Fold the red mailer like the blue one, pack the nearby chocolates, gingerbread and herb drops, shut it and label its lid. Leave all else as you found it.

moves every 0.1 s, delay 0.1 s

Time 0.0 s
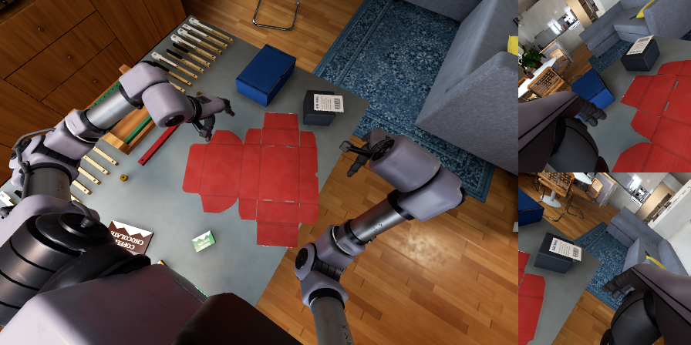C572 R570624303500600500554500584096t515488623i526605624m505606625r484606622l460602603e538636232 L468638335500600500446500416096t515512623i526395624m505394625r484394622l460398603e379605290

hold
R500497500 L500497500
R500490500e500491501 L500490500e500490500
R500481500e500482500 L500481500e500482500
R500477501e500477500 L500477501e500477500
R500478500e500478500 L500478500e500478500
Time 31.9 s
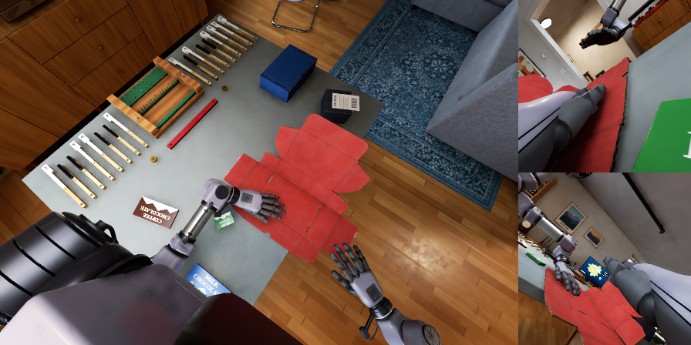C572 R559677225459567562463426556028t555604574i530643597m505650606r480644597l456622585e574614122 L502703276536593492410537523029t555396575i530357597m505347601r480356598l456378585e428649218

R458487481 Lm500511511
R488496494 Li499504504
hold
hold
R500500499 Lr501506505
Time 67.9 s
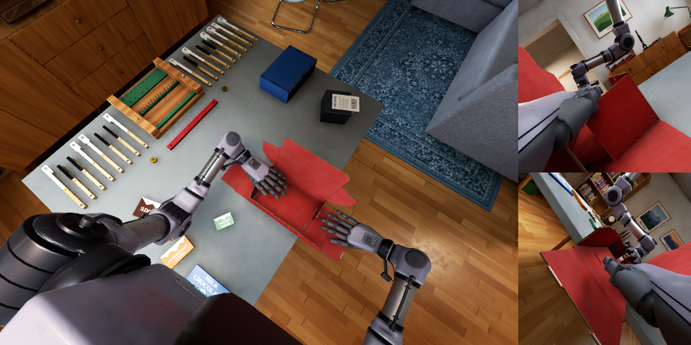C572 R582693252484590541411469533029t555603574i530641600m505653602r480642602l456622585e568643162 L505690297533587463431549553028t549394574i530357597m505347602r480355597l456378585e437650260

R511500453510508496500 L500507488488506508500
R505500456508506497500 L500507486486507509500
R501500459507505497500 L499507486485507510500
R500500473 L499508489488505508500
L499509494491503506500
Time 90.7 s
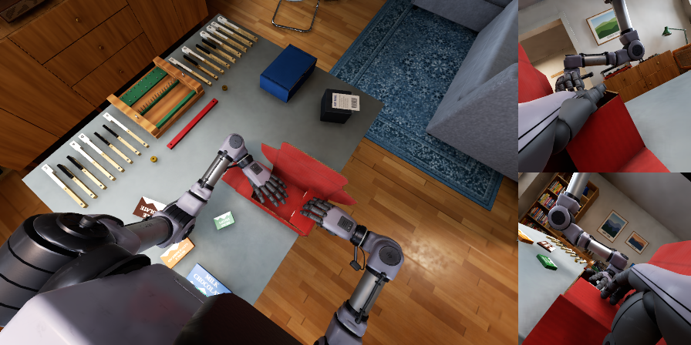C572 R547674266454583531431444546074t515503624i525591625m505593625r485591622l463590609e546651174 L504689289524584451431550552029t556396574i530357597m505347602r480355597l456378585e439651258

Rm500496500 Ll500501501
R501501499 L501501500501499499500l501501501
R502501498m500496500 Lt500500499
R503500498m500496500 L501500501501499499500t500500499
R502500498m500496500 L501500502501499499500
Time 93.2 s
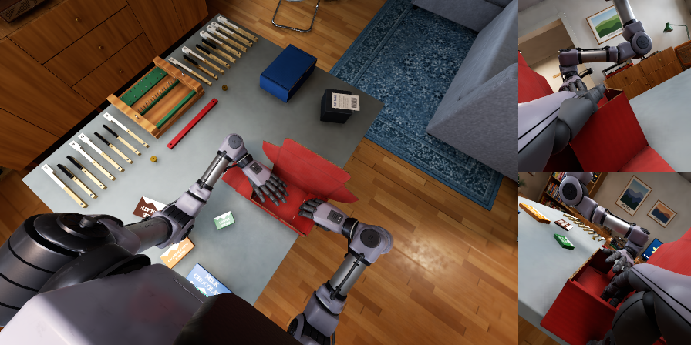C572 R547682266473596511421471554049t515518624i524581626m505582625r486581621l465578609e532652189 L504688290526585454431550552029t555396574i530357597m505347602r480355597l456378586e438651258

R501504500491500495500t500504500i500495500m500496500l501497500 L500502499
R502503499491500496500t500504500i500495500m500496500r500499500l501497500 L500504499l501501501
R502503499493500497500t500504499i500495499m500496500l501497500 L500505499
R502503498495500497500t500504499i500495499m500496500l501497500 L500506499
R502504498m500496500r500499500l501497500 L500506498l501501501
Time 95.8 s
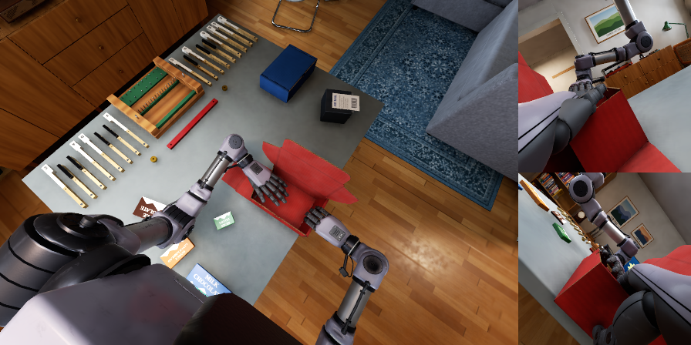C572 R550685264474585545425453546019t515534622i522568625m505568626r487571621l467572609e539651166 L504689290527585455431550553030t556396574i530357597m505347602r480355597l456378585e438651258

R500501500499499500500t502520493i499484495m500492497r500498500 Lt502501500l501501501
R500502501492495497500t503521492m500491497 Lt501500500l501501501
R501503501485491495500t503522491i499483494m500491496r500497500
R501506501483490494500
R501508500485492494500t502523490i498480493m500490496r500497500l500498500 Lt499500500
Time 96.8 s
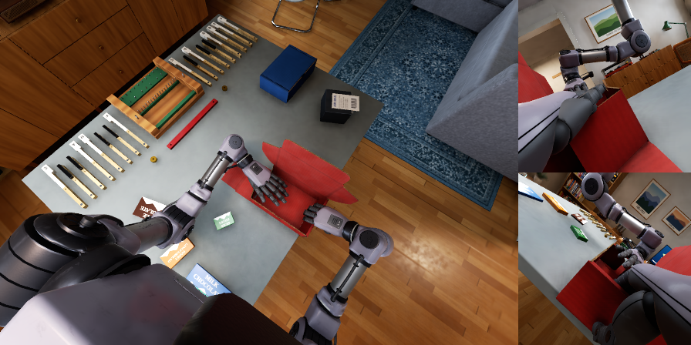C572 R550686264480596518414474544017t518538621i523570625m505569624r487567621l468567609e533653185 L505689290527585455431550553029t554396574i530357597m505347602r480355597l456378585e438651258

Lt502501501
Lt500500501l501500500
Lt500500501
R499514497 Ll501500501
R499508498 Lt502501500l501500501
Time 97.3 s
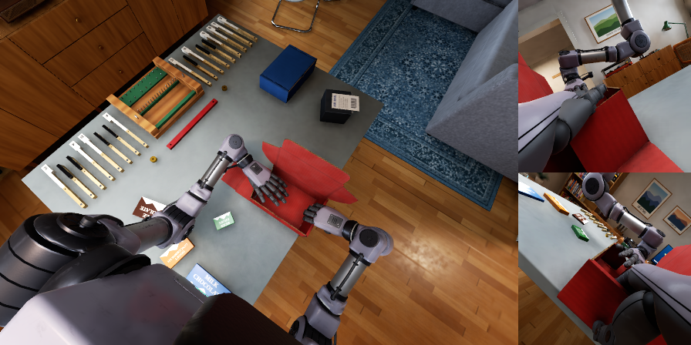C572 R550686264480596518414474544017t518539621i523571625m505570625r487568621l468567609e534653185 L505689290527585455431550553029t555396575i530357597m505347602r480355597l456378585e438651258

R499502498t501515494i499485496m500492498r500498500l500499500 Lt501500500l501501501
R499502499t500505498i500496499m500498499r500499500 Ll501502502
Rt500500499i500501500m500501500r500501500l500501500 Ll501501501
Ri500501500 Ll500499499
Rt500500499i500501500m500501500r500501500l500502500 Lt501500500l500499499
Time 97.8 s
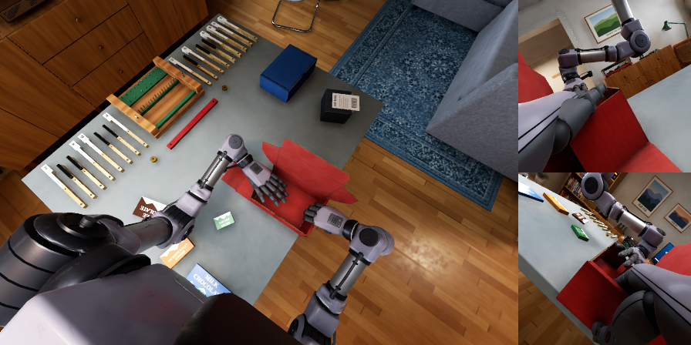C572 R550686264481597516414475545020t518537621i523572625m505571625r487569621l468567609e533653186 L504689290527585455431550553029t556396575i530357597m505347602r480355597l456379586e438651258

Rt500499500i500501500m500501500r500501500l500502500
Rt500497501i500503500m500503500r500504500l499504500
Rm500503500r500503500
Ri500502500 Lt499500500
Rm500501500 Lt498499500
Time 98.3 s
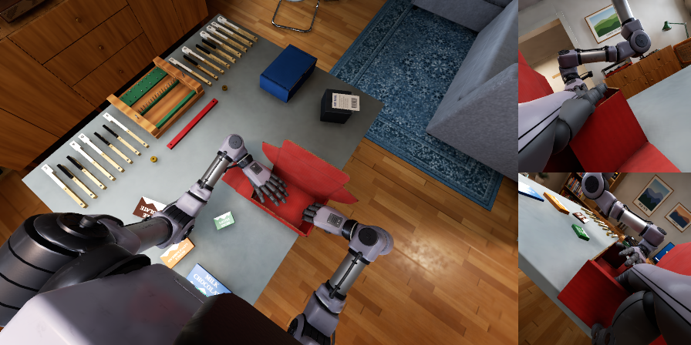C572 R550686264481597516414476545026t518534621i523576625m505574625r487572621l467571609e533653186 L504689290527585455431550553030t557397574i530357597m505347602r480355597l456378585e438651258

Rr500499500
Lt499500500
Rt500501500i500499500m500499500 Lt499500500
hold
Ri500498500
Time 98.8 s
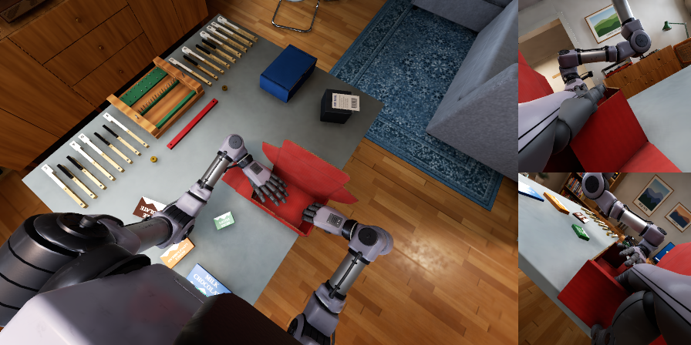C572 R550686264481597516414476545027t518534621i523577625m505575625r487573621l467572609e533653186 L504689290527585455431550553029t554396574i530357597m505347602r480355597l456378585e438651258

R501500499m500499500 Lt500501500
hold
R501500500i500498500 Lt499500500
Rr500499499 Lt502500500
hold
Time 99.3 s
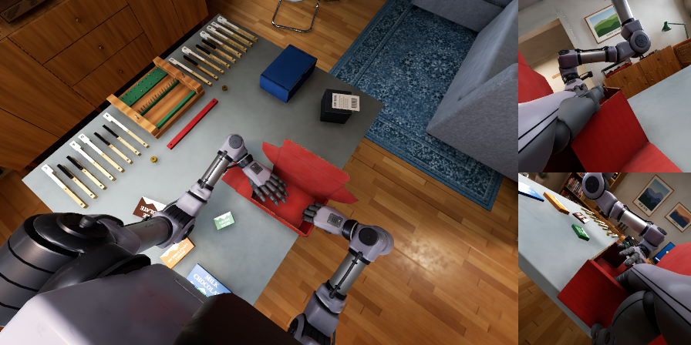C572 R551686265481597516414476545026t518534621i523576625m505575625r487572621l467572609e533653186 L504689290526585455431550553029t552396574i530357597m505347602r480355597l456378585e438651258

hold
Rt500498500i500499500m500501500r500501500l500501500 Ll501500499
Rt499488502i500503500m500504500r500506501l499506500 Lt501501501l501500499
Rt498485503i500504500m500504500
Rt498487502i500504500m500503500 Ll501501500
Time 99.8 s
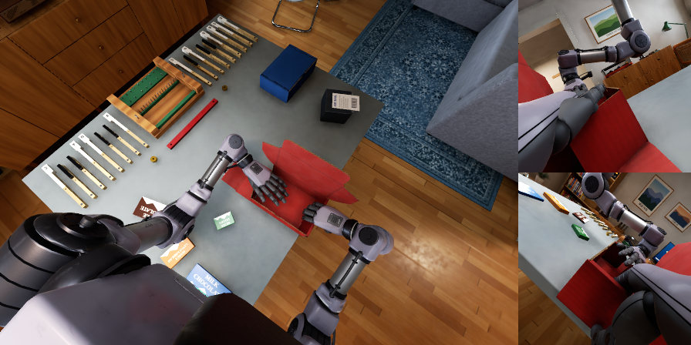C572 R551686265481597516414476545035t517528623i523578626m505577625r487576621l466575609e533652187 L504689290527585455431550553029t554396574i530357597m505347602r480355597l456378585e438651258

Rt499493501r500501500 Ll501501501
Rt499496500 Ll501500501
Ll501500501
Lt500499500l501500501
Ll501500501
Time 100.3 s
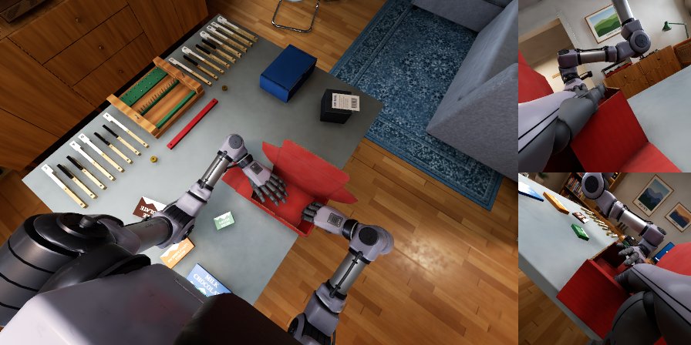C572 R551686265481597516414476545049t515517624i524581626m505579625r486578622l466577609e533653186 L504689290526585455431549553029t555396575i530357597m505347602r480355597l456379586e438651258

Lt501500500l501500501
Lt502501500
R500500499498500500500i500499499 Ll500499499
R498499501491504500500 Ll500499499
R496497504484508501500t500501500i500499500r500498500l501498500 Lt500499500l500499499
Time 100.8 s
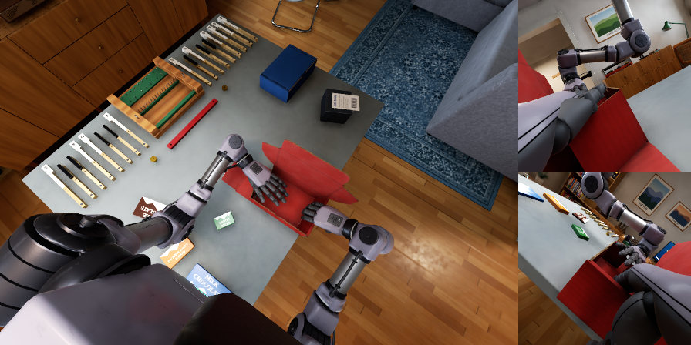C572 R551686264481597514414477546049t515517624i524581625m505580625r486578622l466577609e533652187 L504689290527585455431549553030t556396574i530357597m505347602r480355597l456378586e438651258

R495497505484508501500t500504500i500500501r500495500l501494500
R497497503489505501500r500500501 Lt499500500l501500500
R499499501495502500500t500504500r500501500l501495500 Ll501500500
R501500500498501500500l500498500 Lt498499501l501500500
Rt500503500l500499500 Lt497499501l501500500
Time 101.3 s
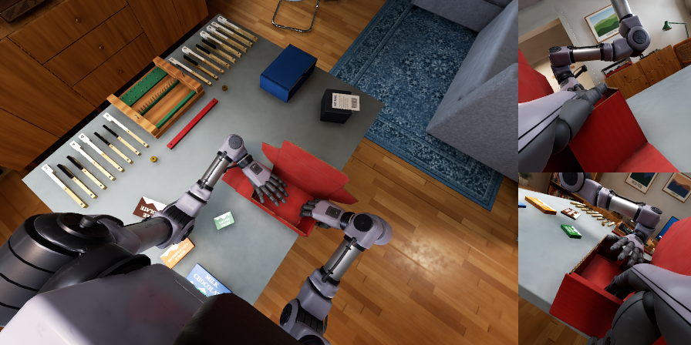C572 R549685266481598497419486557044t515521624i524581626m505579625r487577622l467572609e529651196 L504689290527585455431549553030t558397574i530357597m505347602r480355597l456378585e438651257

Lt498499501l501500500
Rt500503500 Lt500501500l501500500
R500500499 Lt500501500l501500501
Rt500502500 Lt499500500l501500501
Rt500502500 Lt496498500l501500501
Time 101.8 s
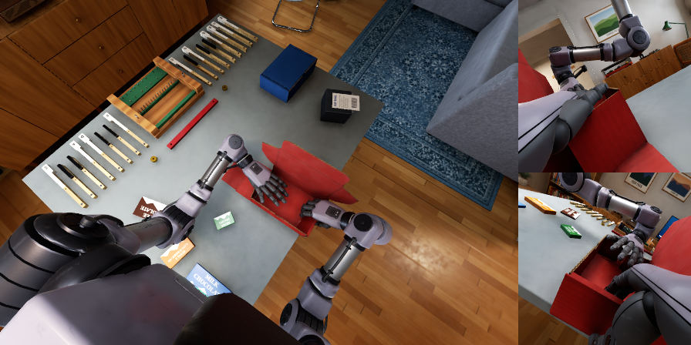C572 R549685265480598497419486557040t515525624i524581626m505579625r487577622l467572609e529651195 L504689290527585455431549553031t558398574i530357597m505347602r480355597l456378585e438651258

Lt497499500l501499499
Rt500502500 Lt497499500l501500500
Lt500501500l501500500
Rt500502500 Lt498500500l501500500
Lt500501500
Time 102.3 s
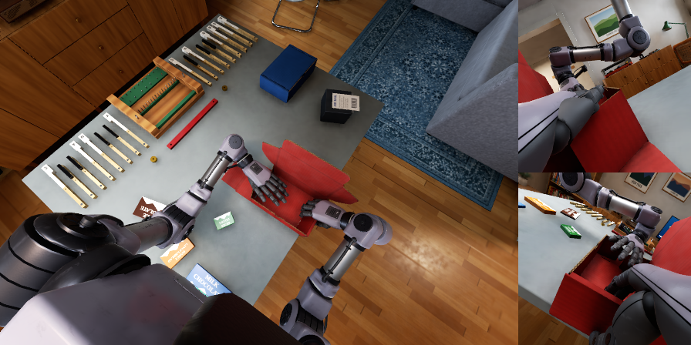C572 R549685265480598497419486557038t515527624i524581626m505579625r487577622l467572609e529651195 L504689290527585455431550553029t552396574i530357597m505347602r480355597l456379587e438651258

Rt500502500 Ll500499498
Lt502501500l500498497
Rt500498500i500499500l499503500 Lt502500500l500498497
R500500499502500500500t501511497i499493499m500496499r500498500 Lt505501500l500498496
R501501497513502502500t502524492i499486498m500493499r500497500 Lt502500500l500498496
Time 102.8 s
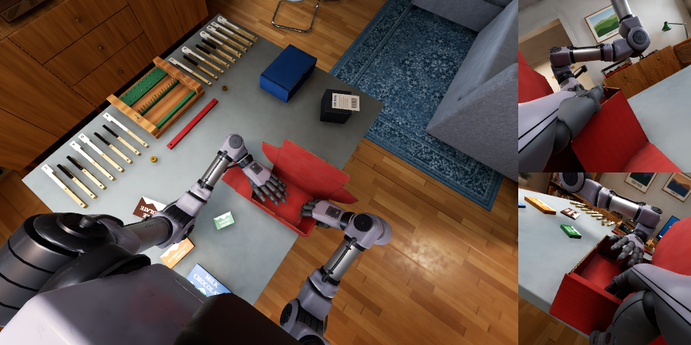C572 R549685265480598498419485557035t516529624i523579626m505578625r487577622l466575609e529651195 L504689290527585455431550553029t554396574i530357597m505347602r480355597l456380588e438651258

R503501494524503505500t503532487i499483497m500491498r500495499l500498500 Lt501500500l500497495
R502501491528503507500t503528488r500495499 Ll500497495
R501500493527503507500t503523490i499484496m500491498r500495499l500497500 Lt501500500l500497494
R500500495523503505500t503520491m500491498l500497500 Ll500497494
R501500497518503504500t503521491 Ll500496493
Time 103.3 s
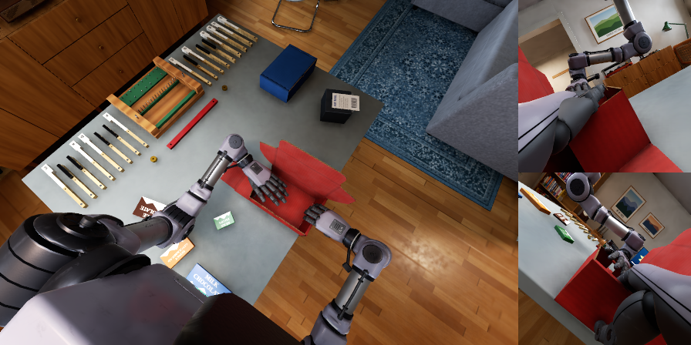C572 R550685264473589537424457549017t516539621i523570625m505571624r487573621l466576609e539652171 L504689290527585455431550553029t555396574i530357597m505347602r480355597l456378585e438651258

R501498499513502503500m500494498r500497500 Lt501500501l500497494
R501498499508501503500t501524489i499488497 Ll500497493
Rt501525488m500496498r500497500 Lt501501501l500496493
R501499500 Lt502501500l500497492
Lt501501500l500499495
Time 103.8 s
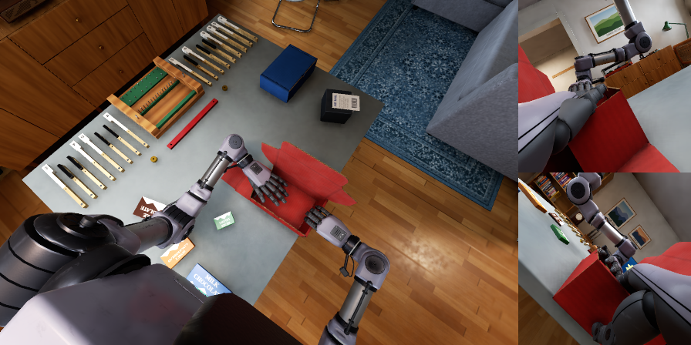C572 R550685264472585545426451546018t517537622i523569624m505570624r487572622l466575609e540651166 L504689290526585455431549553029t556396574i530357597m505347602r480355597l455373578e438651258

Ll501501500
Ll501501501
Lt500500501l501501503
Rt500525489r500496499 Lt501500501l501501503
Ll501501504
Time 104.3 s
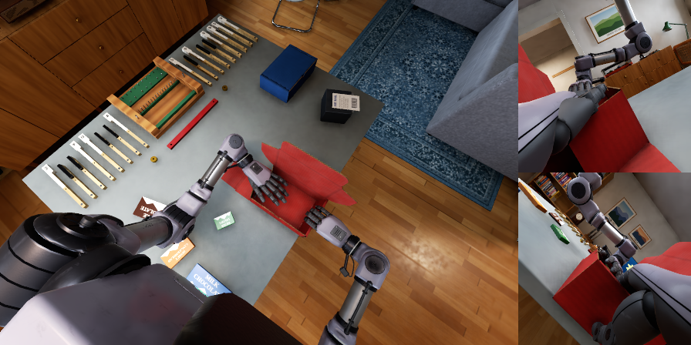C572 R550685264472585545426451546018t517537622i523569624m505570624r487571622l466575609e540651166 L504689290526585454431549552030t557397575i530357597m505347602r480355597l455374577e439651258

Ll501501503
Rt499524489i500490498m500496499 Lt499500500l501501503
Rt498517493i500494499m500498499r500498499 Ll501501503
Rt497512496i500497500m500499500l501498500 Lt499500500l501501502
R501499500503500501500t496508497i500499500m500501500r500499500 Lt499499500l501501502
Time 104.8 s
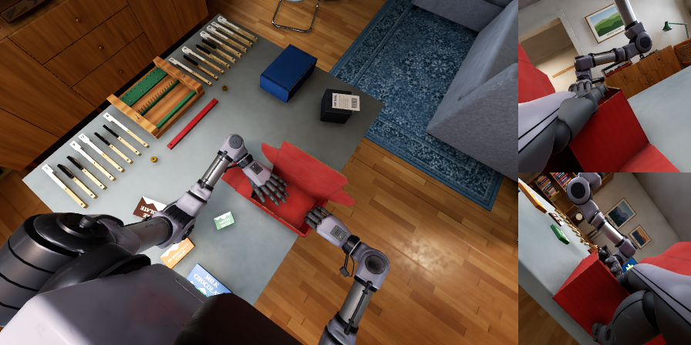C572 R550685264472585545426451546019t517536623i523570624m505571624r487571621l466575609e540651166 L504689290526585454431549552029t555396574i530357597m505347602r480355597l455376582e438651258

R501499500501500501500t496505498i501500500r500499500 Ll501501502
R500499501496500500500t497503499i501501500m500501500r499500500 Ll501501502
R500499502490499499500t498502499i501500500l501498500 Lt501500500l501502503
R499500503485498498500t499502500 Ll501503503
R498500505480498496500t502504499r500499500 Lt501501500l501502503
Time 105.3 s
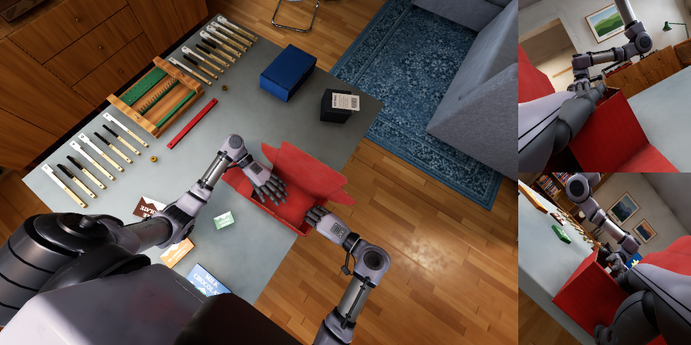C572 R550685264474590534424459551021t513536623i523572624m505572624r487572622l466574609e538652172 L504689290526585455431549552029t556396574i530357597m505347602r480355597l456378586e438651258

R497501506474498495500t502503499 Lt501501500l501501502
R496501506470497494500l500499500 Lt500500501l501500501
R496500504477498496500t501502500 Lt499500501l501500500
R496500502489499498500 Lt499500501l501500500
R498501499 Ll501500499
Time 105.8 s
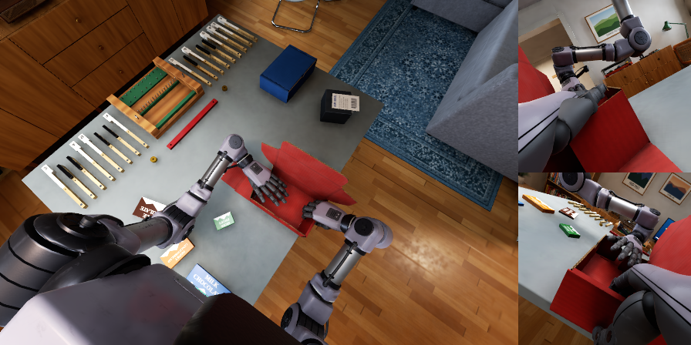C572 R549685265481598498420485559024t514533623i523571624m505572624r487572622l466573609e529652194 L504689290526585455431549553029t555396575i530357597m505347602r480355597l456380588e438651258

Rl500499500 Ll500499497
Rt502505499 Ll500498496
Rt503514495i500495499m500497499r500498500l500499500 Ll500497496
Rt504525490i499489498m500493499r500496499l500498500 Ll500497495
Rt504530486i499487497m500492498r500495499l500498500 Lt500500499l500497495
R498500500502500501500i499487497m500493498r500495499l500498500 Ll500498495
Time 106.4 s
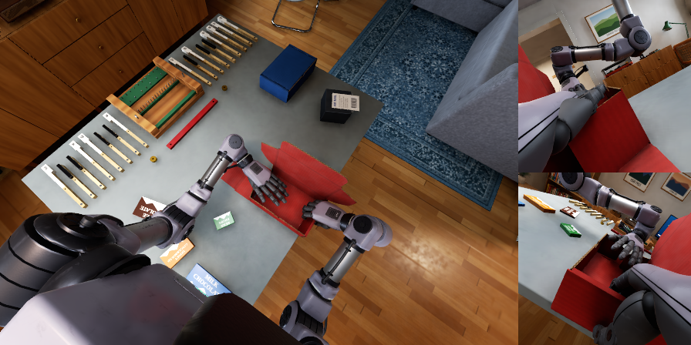C572 R549685265481598497420486558018t514537623i522569624m505570624r487571621l467571609e529652194 L504689290526585455431549552029t555396575i530357597m505347602r480355597l456380588e438651258

R498501499510501501500t504528487m500493498l500498500 Ll500498495
R498501497518503501500r500495499 Lt502500500l500499495
R498501494526504501500m500493498l500498500 Lt503501500l500499496
R498501494530504502500i499487497m500493498r500495499 Lt501500500l501499498
R498501495529504502500m500493498r500495499 Lt499500501l501499500
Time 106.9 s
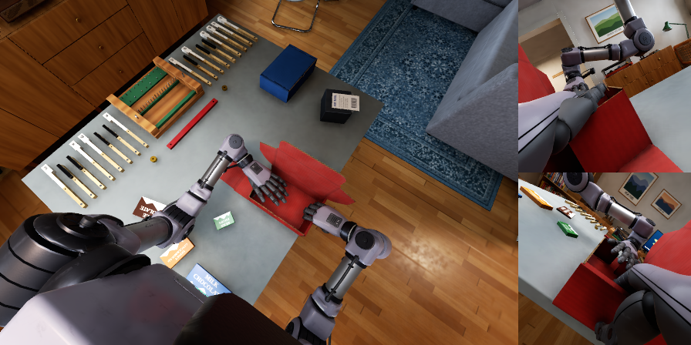C572 R549685264480595525422469555011t514541622i522566624m505568624r487569621l467571609e532652175 L504689290526585454431550552029t557396574i530357597m505347602r480355597l456378581e438651258

R498501497525504502500i499489497r500495499 Ll501499501
R499500498517503502500i499490497m500496498 Ll501500501
R499501498511502502500t502528487i499491498m500497499 Ll501500501
Ri500492498m500498499 Ll501500501
Ll501500502
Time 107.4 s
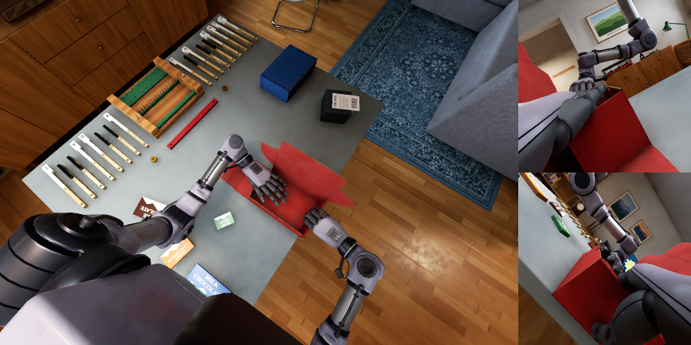C572 R549685264481585549425455549013t517537623i522565623m505566624r487567621l467573609e534651164 L504689290526585455431549552029t556396574i530357597m505347602r480355597l455377582e438651258

R499502499506499502500 Ll501500502
Ll501501501
Rt500528487m500497499l501496500 Ll501501502
Ll501501502
Rt499528487i500492498l501498500 Ll501500501
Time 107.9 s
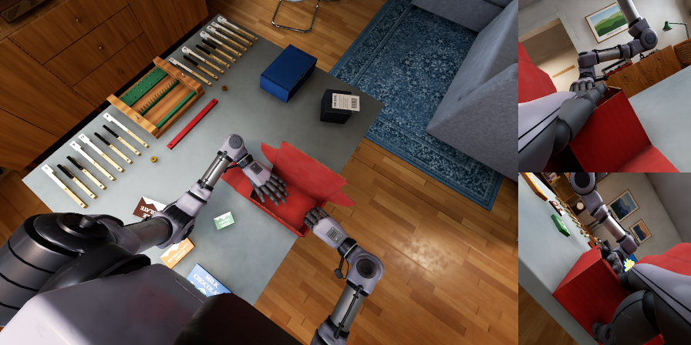C572 R549685264481585549425455549013t517537623i522565623m505566624r487567621l466573609e534651164 L504689290526585455431549552029t556396574i530357597m505347602r480355597l456378585e438651258

Rt498521492i500496500m500499500r500497499l502498500 Ll501501501
Rt497516494i500499500m500501500l502498500 Ll501500500
R499502500502498502500t496512496i500500501m500502500r500498499l502497500 Ll501500501
R499501500496498501500t496510497i500500501m500502500l502497500 Ll501500500
R499501502488497501500t496507498i501500500r500499500l502497500 Ll501500500
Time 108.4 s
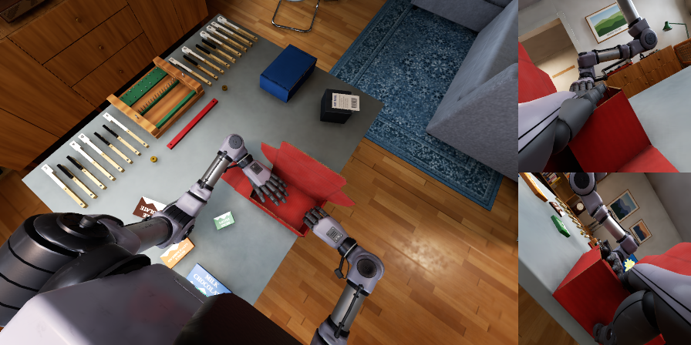C572 R549685264481587546425457550016t514537623i522568625m505568624r487568621l466574609e534651166 L504689290526585455431549552029t556396574i530357597m505347602r480355597l456378586e438651258

R499501503480496500500t498506498l502498500 Ll501500500
R499501505471496500500t500505499l502498500 Ll501500500
R498501506465496499500t504506499l500499500 Ll501500500
R498500505472497499500t504505499 Ll501500500
R498499502485498500500 Ll501499500
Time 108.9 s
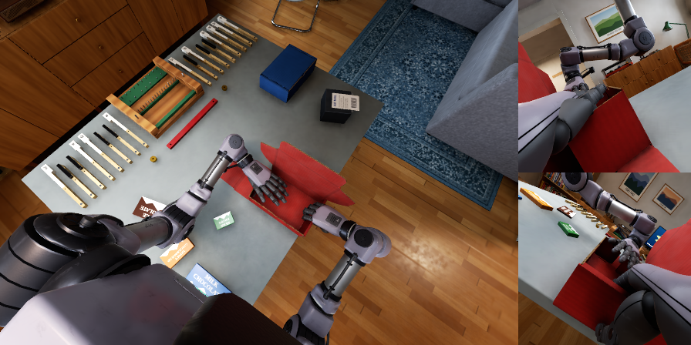C572 R549685264481598502421483559015t514538623i522568624m505568624r487568622l467571609e528652191 L504689290526585455431549552029t556396574i530357597m505347602r480355597l456378586e438651258

Ll501499500
R499501498498500500500 Ll501500500
Rt502504499 Ll501502502
Ll501501501
Rt502505498 Ll501499499
